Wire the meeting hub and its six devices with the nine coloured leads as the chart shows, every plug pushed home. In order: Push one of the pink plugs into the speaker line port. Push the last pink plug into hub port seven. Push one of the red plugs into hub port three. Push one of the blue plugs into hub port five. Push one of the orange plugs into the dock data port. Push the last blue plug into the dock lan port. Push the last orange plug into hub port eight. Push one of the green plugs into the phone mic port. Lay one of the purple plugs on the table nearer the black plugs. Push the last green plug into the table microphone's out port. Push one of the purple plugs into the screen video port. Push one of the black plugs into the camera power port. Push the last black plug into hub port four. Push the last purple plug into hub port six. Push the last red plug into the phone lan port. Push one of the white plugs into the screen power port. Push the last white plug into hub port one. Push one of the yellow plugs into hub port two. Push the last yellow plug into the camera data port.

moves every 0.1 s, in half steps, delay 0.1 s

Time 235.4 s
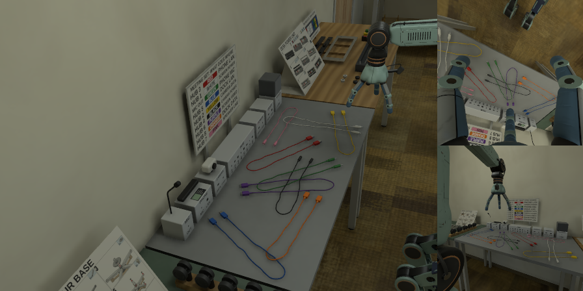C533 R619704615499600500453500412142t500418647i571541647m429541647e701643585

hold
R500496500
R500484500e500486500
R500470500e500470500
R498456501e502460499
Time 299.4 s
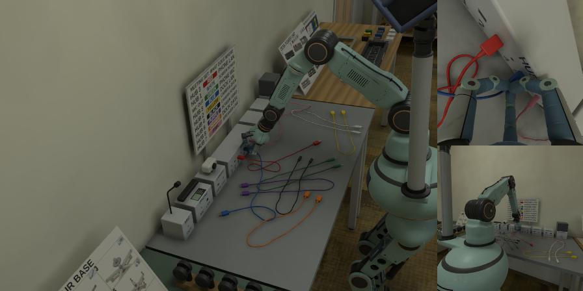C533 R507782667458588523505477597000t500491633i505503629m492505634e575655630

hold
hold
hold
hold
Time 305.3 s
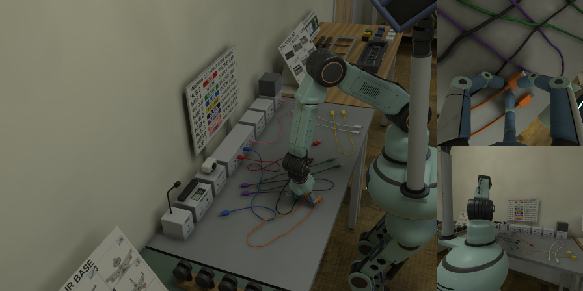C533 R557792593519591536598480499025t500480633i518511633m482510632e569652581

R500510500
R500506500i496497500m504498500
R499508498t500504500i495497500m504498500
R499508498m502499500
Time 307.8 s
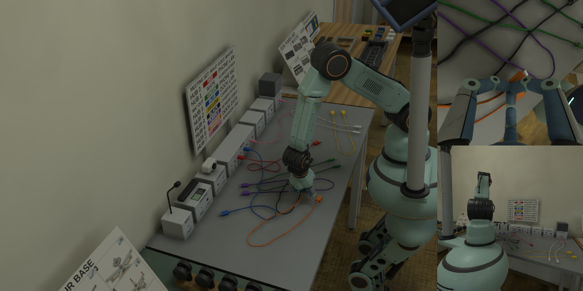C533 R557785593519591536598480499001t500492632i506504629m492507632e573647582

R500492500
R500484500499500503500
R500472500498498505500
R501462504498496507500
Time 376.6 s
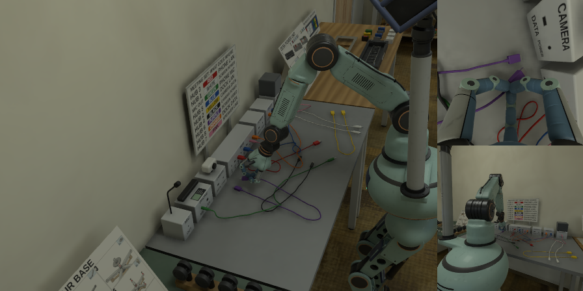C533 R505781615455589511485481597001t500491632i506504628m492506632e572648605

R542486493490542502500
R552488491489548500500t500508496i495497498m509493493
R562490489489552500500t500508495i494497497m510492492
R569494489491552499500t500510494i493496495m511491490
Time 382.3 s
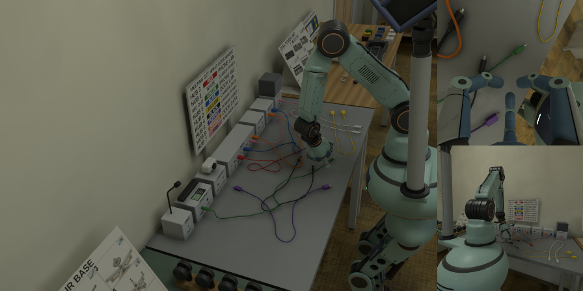C533 R584779636536587533589478461025t500480632i518510633m482510633e580641613

R516524548502500495500
R512526532502500495500
R509524518500502496500
R505516509
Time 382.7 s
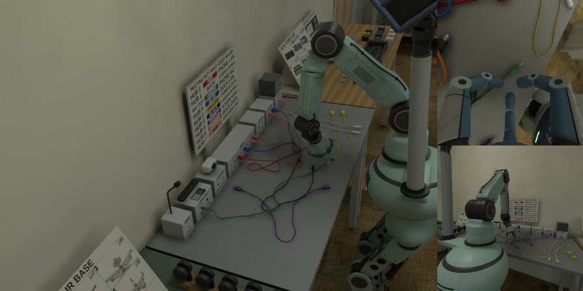C533 R587785645539586533588475460025t500480632i518510633m482510633e577646620

R503508503
hold
hold
R500500500
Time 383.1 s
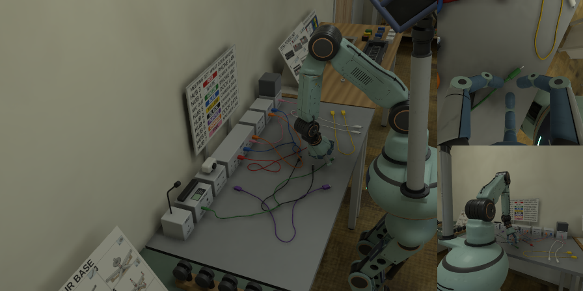C533 R588786646540586533588474459025t500480632i518510633m482510633e577647621

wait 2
R503504503
R507510506
R510514509499502498500
R511518511
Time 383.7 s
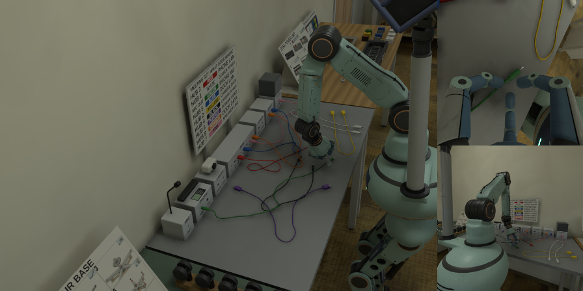C533 R589788647540586533588474459025t500480632i518510633m482510633e576649622

R511520511500502500500
R507518508
R503514503500502500500
R501512502t500505500i496497500m504497500
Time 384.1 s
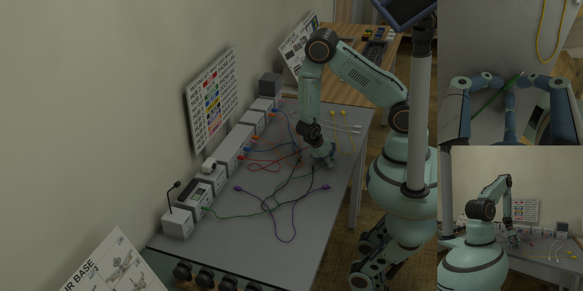C533 R591792649541585532587474458025t500480632i518510633m482510633e574652625

R500510500
R502508499i496497500m504497500
Rt500504501i495498500m504497500
Ri495498500m504498500
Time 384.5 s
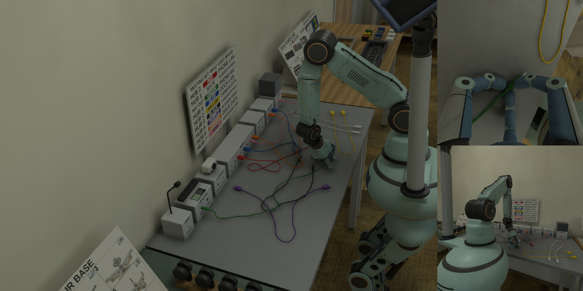C533 R591793649541586532587474457015t500485632i514508633m487508632e574653625

R502508499t500504500i499500500m502499500
Rt500505500i500501500m499500500
hold
Rt500504500
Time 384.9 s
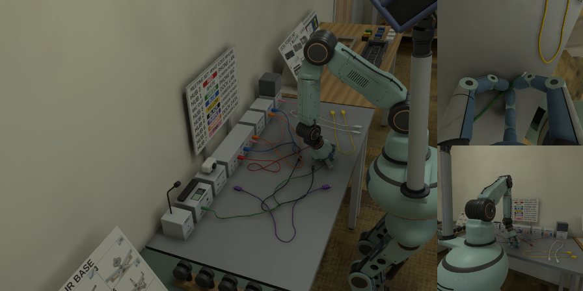C533 R591793648541585532587474457010t500490632i514507632m489507632e574653625

Rt500500499m500499500
R503502501t500503498i495498498m504496498
R503496501
R500490500t500503498i496498498m504497497
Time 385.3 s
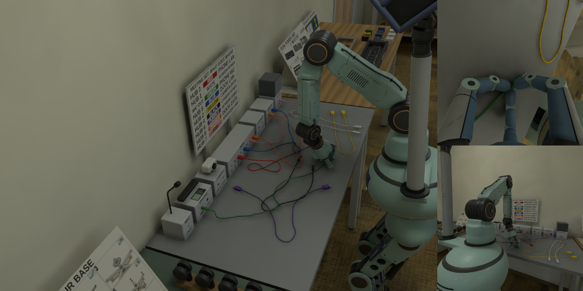C533 R591793649541585531587474457009t500491633i513507631m489507632e574653625

R500484500t500504498i497498499m504497497
R500480500i497498499m505496497
R500478500t500505497i497498499m506496496
R500478500t500506496i496498498m507495495
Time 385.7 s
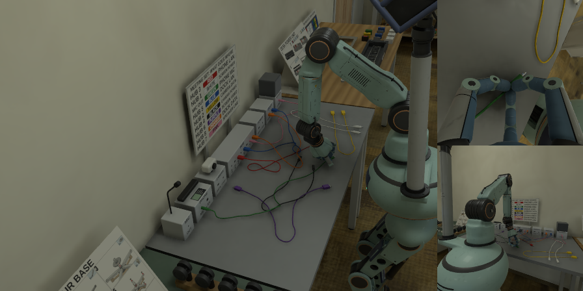C533 R591789649541585532587474457005t500492633i509505630m490507632e576649624

R500480500i496498498m508494495
R500484500t500507496i496497498m509494494
R498490501t500507495i496497498m509493493
R500496500
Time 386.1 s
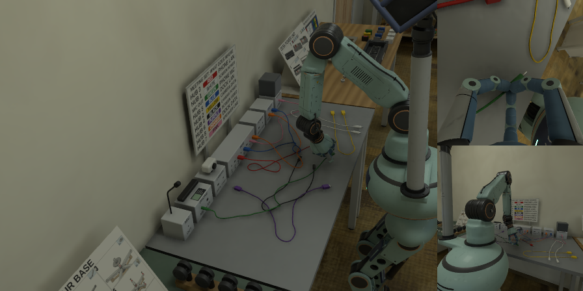C533 R591785649541585531587474457002t500493633i507504629m491507633e579646623

R500498500t500508494i496497497m509492492
hold
hold
R500492500501500502500
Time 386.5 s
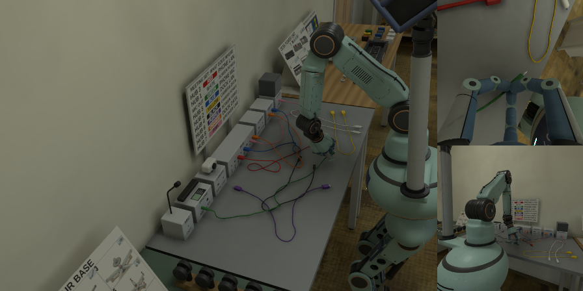C533 R591785649541585531587474457002t500493633i507504629m491507633e579646623

R500482500501500504500
R499468498502498506500
R498458494502496506500
R489446489500488506500
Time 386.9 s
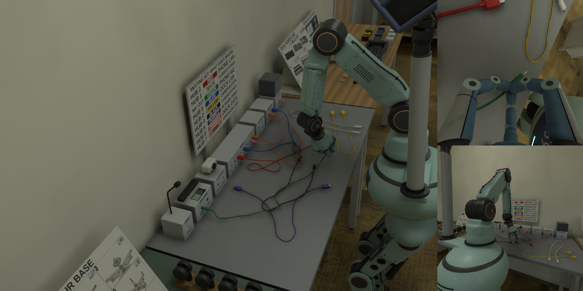C533 R591780648538586533588477458002t500493633i507504629m491507633e584640620

R480438480498478507500
R463436465498466507500
R450442452498456505500t500509494i495497497m510492492
R438450442495450504500i494496496m511491491
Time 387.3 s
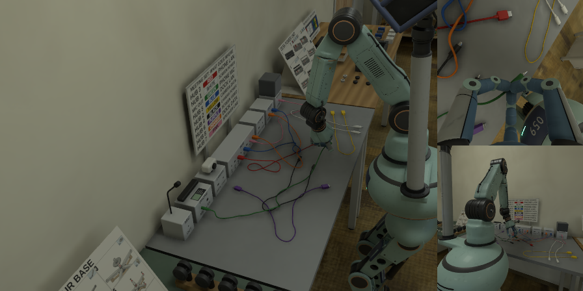C533 R584767643526588539596482477002t500493633i507504629m491507633e595628609

R429462437494448502500t500510493i493495495m512490490
R423470433494448502500t500511492i492495494m513490489
R419474428496446500500
R419482426496450500500
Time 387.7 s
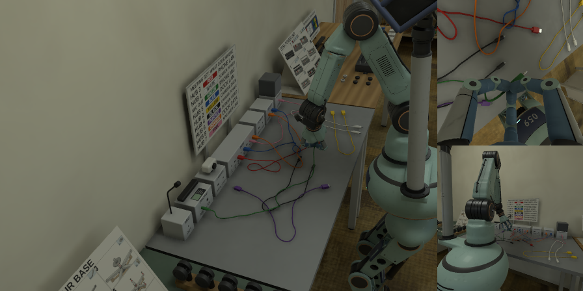C533 R568758629509590543597483516001t500493633i506504629m492508633e600624600

R414486423496452500500t500511492m513489488
R409490423498452501500i492494494
R408494421498454501500
R408498421497456499500
